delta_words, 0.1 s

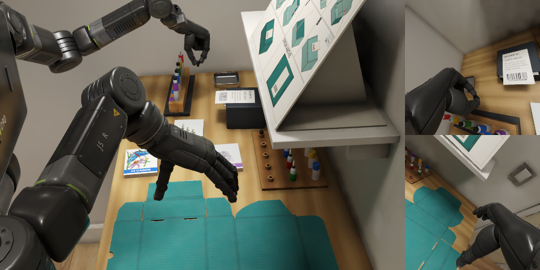R -40 545 681, 0 100 0, 100 0 9, 96, tips 15 -12 123, 21 106 124, 4 106 125, -13 107 122, -28 104 102. L -45 651 1432, -1 100 2, -88 0 -48, 0, tips 16 -36 124, 16 -58 125, 7 -45 65, -10 -42 57, -21 -41 52. Base. Camera 807, -3 54 84, 100 5 0

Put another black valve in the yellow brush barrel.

R tipaway 0 L left 26 up 2 away 49 tipleft 1 close 1t501493498i501506498m500500500r500501500l501500500 B500500500
